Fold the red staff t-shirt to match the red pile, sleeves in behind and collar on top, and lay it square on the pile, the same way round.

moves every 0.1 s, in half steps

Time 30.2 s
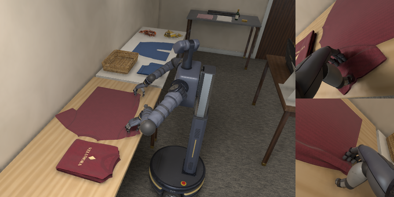C534 R493815716499600500404499526060t515509624i521582625m504585626r487585622l472587610e576750765 L487815594500600500600500500047t515478624i521418625m504415625r488421622l472419609e512741516

R510506497 L510504499t500503500
R510506497i500501500 L510506499i500502500
R508506498 L508506498
L506504498
Lt500502501
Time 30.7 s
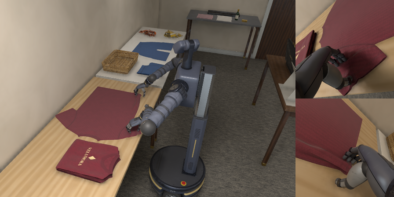C534 R495815716499600500404499526060t515509624i521584625m504584625r487585622l472587610e576750765 L489815594500600500600500500049t515481624i521418625m504415625r488422622l472421609e513741516

Ri499501500
R502504501 Li500501500
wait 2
Rm500499500
R502504499t500504500i500496500m500495500r500496500l500497500 Lt500498500i500503500m500501501
R502496499500500500500t500512500i500488500m500488500r500488500l500489500 L502500499t501488498i500509500m500504500
R501488498501500502500t500512500m500488500r500488500 L502494499t502475493i500515498m500507499
R499482496501500504500t500511500i500488500m500489500r500488500l500491499 L502490499t503467488i500520496m500511498r500502500l500502500
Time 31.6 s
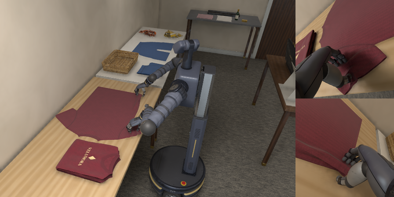C534 R495814716498600500404499526041t515518624i521575625m504574625r487575622l472577610e577749765 L489814594501600500600499500032t516470622i521426625m505419625r488422622l472421609e513741516

R499478496504500505500t500503500i500495500r500495500l500497499 L502486499t502474490i499517496m500511498r500505500l500504500
R500482494504500507500t500502500i501496500r500497500l500496500 L500486500i499512498m500510499r500507500l500506500
R498488486503500510500i501500500r500498500l500496500 L500488500t500496500m500507499r500508500l500507500
R493494473504500514500t500505499i500497499m500498499r500493500l500492500 L500492500500496500500t500502503i500504500m500504500r500507500l500507500
R492498469504500514500t500503500i500499500m500500499r500499500l500499500 L500496500500494500500t498526510i501492503m499500503r500502500l500502500
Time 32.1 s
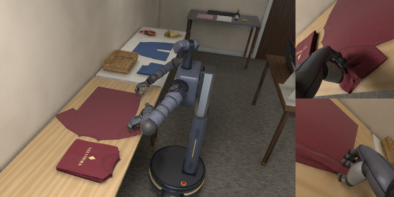C534 R494809712490599503404489526030t515523624i521569625m504568625r487567622l472569609e576751764 L489811593501600500600499501000t517448616i520440623m505433623r488431622l472429609e513740516

R495500481t500505499i500497499m500499499r500501500 Lt498526509
Rt500499501i500501501m500501501 Lm500499502
Rt500499501m500501501
R500500500r500501500 Lt500503500
R497500490501500502500 L501498504500498500500
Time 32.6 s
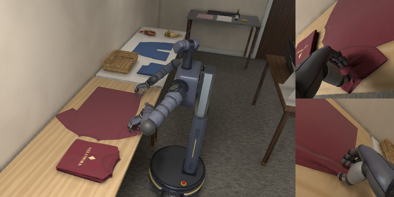C534 R493809710487599504404486526029t515525625i521569626m504568625r487568622l472571609e575753763 L489811594501600500600499502027t515474625i521432626m504432626r488431622l472429609e513740516

R496498478502500506500 L505494509500496500500
R494500471503500510500 L508492514500494500500
R493500467504500514500 L509494516501492502500
R497500472504500514500 L507496517501492502500
R499500482504500514500 L507498517500492500500
